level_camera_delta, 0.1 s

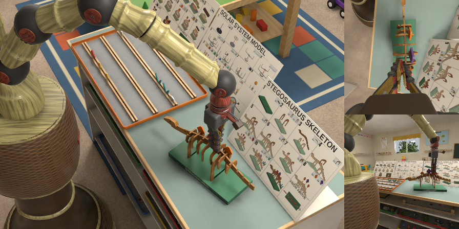R 137 1271 1027, 0 100 0, 73 0 69, 4. Camera 1466, -1 74 67, 100 1 0

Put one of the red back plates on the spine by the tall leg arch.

R499502500500500500496
